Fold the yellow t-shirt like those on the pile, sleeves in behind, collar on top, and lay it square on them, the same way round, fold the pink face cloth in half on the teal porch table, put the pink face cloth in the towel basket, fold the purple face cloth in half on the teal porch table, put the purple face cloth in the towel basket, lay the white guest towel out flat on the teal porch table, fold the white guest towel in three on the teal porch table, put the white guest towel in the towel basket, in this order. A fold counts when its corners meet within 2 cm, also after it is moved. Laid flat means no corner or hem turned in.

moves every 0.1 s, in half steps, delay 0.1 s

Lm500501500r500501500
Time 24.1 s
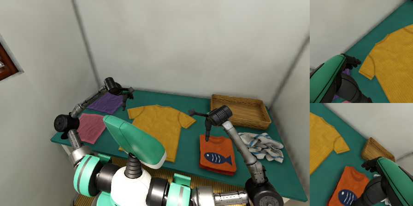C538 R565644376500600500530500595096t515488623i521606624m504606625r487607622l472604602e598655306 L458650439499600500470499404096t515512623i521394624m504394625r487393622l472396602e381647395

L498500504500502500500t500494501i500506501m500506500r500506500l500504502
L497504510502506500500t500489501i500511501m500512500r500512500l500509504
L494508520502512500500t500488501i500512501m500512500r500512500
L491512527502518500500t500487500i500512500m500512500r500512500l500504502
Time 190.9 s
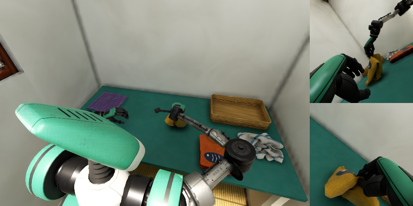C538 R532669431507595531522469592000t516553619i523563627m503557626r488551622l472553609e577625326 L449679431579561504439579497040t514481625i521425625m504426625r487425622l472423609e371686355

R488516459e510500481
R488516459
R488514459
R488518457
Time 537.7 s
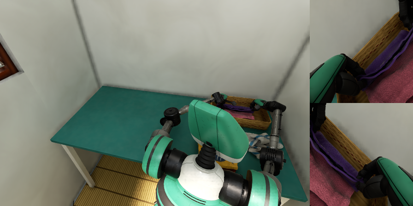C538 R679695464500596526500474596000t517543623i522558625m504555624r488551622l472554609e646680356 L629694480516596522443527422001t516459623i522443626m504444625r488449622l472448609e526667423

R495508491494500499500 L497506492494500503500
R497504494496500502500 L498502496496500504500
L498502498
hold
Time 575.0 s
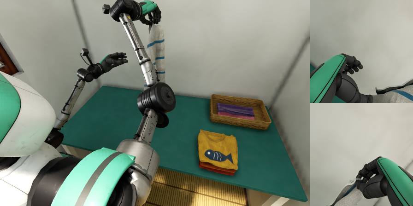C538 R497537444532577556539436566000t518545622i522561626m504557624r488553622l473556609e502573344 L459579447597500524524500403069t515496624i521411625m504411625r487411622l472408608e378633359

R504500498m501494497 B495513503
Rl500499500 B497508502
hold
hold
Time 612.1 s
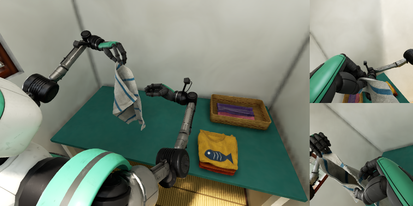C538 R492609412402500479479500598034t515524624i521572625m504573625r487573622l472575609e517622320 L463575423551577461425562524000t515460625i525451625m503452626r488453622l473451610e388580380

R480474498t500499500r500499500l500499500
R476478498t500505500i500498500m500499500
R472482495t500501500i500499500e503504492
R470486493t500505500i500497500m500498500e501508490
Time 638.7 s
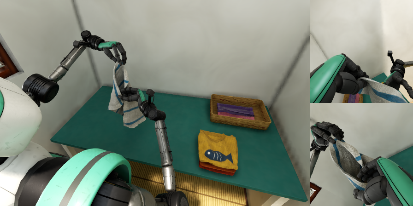C538 R463606403403501523523500597028t515526624i521568626m504569625r487569622l472570609e514641291 L463575423551577461425562524000t515460625i525451625m503452626r488453622l473451610e388580380

hold
hold
hold
hold
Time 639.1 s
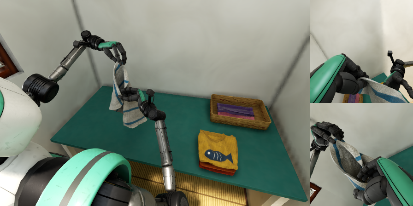C538 R463606403403501523523500597028t515526624i521568626m504569625r487569622l472570609e514641291 L463575423551577461425562524000t515460625i525451625m503452626r488453622l473451610e388580380

hold
hold
hold
hold
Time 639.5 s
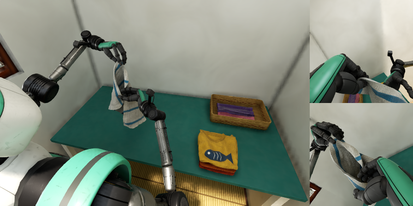C538 R463606403403501523523500597028t515526624i521568626m504569625r487569622l472570609e514641291 L463575423551577461425562524000t515460625i525451625m503452626r488453622l473451610e388580380

R502498500t500499500i500501500m500501500r500501500l500501500
R504496500
R508494501498500498500
R510492501498500496500
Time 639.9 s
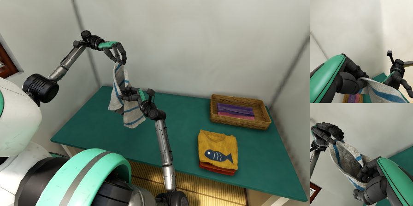C538 R464605403403501523523500597030t515525624i521569626m504569625r487570622l472571609e515641292 L462575423551577461425562524000t515460625i525451625m503452626r488453622l473451610e388580380

R514488501499500494500
R516488501499500492500
R516486501499500492500
R514486503499500494500t500499500i500501500m500501500r500501500l500502500
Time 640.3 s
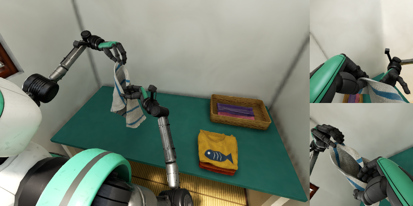C538 R467603404403507523523500597030t515525624i521569626m504570625r487570622l472571609e518638293 L463575423551577461425562524000t515460625i525451625m503452626r488453622l473451610e388580380

R514484505499500492500
R514484505499500492500
R512484505497500490500
R511482507497500490500
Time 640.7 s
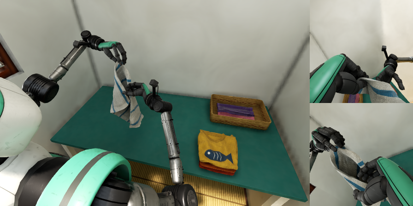C538 R470600405404514523523500597031t515524624i521570626m504570625r487571622l472573609e521635296 L463575423551577461425562524000t515460625i525451625m503452626r488453622l473451610e388580380

R509484507497500490500
R509484507497500490500
R507486507499500490500
R505488507499500492500
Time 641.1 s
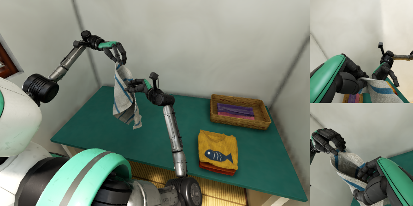C538 R472597407405521522523500597031t515524624i521570626m504570625r487571622l472573609e524631299 L463575423551577461425562524000t515460625i525451625m503452626r488453622l473451610e388580380

R503490506499500494500
R504492504
R502496502
hold
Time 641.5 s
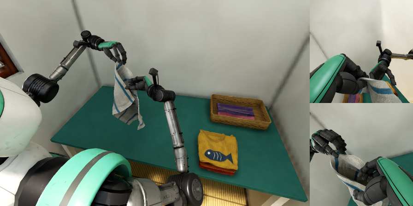C538 R473596408405523522523500597031t515524624i521570626m504570625r487571622l472573609e524630301 L463575423551577461425562524000t515460625i525451625m503452626r488453622l473451610e388580380

hold
hold
hold
hold
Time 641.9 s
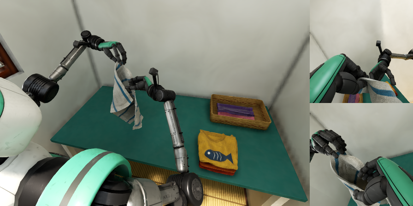C538 R472596408405523522523500597031t515524624i521570626m504570625r487571622l472573609e524630301 L463575423551577461425562524000t515460625i525451625m503452626r488453622l473451610e388580380

hold
hold
hold
hold
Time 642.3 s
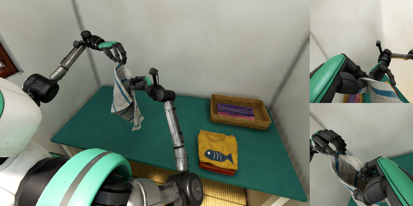C538 R472596408405523522523500597031t515524624i521570626m504570625r487571622l472573609e524630301 L463575423551577461425562524000t515460625i525451625m503452626r488453622l473451610e388580380

hold
hold
hold
hold
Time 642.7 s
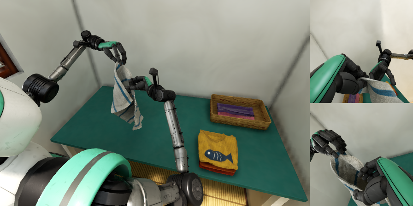C538 R472596408405523522523500597031t515524624i521570626m504570625r487571622l472573609e524630301 L463575423551577461425562524000t515460625i525451625m503452626r488453622l473451610e388580380

hold
hold
hold
hold
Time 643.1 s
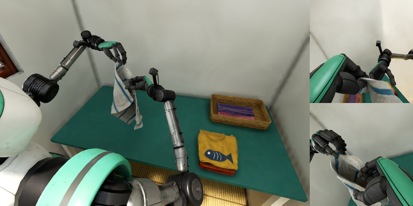C538 R472596408405523522523500597031t515524624i521570626m504570625r487571622l472573609e524630301 L463575423551577461425562524000t515460625i525451625m503452626r488453622l473451610e388580380

hold
hold
hold
hold
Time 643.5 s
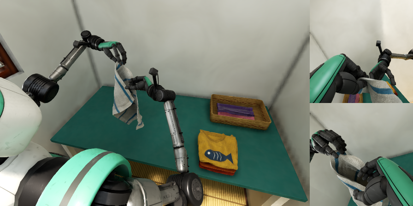C538 R472596408405523522523500597031t515524624i521570626m504570625r487571622l472573609e524630301 L463575423551577461425562524000t515460625i525451625m503452626r488453622l473451610e388580380

hold
hold
hold
hold
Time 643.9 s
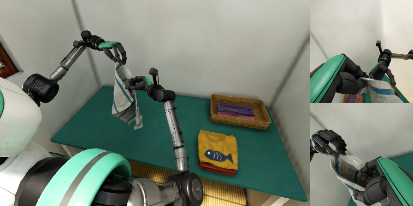C538 R472596408405523522523500597031t515524624i521570626m504570625r487571622l472573609e524630301 L463575423551577461425562524000t515460625i525451625m503452626r488453622l473451610e388580380

hold
hold
hold
hold
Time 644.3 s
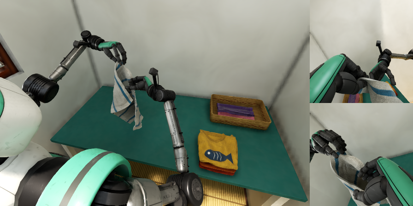C538 R472596408405523522523500597031t515524624i521570626m504570625r487571622l472573609e524630301 L463575423551577461425562524000t515460625i525451625m503452626r488453622l473451610e388580380

hold
hold
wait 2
R496500498m500499500l500499500
R492500497
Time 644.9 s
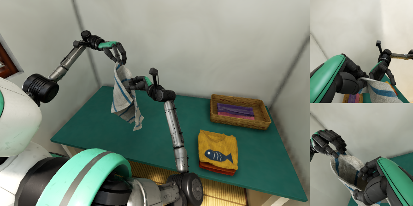C538 R472596408405523522523500597031t515524624i521570626m504570625r487571622l472573609e524630301 L463575423551577461425562524000t515460625i525451625m503452626r488453622l473451610e388580380

R490500499498500498500
R486500499
R484500497
R482500496t500501500i500499500r500498500l500498500
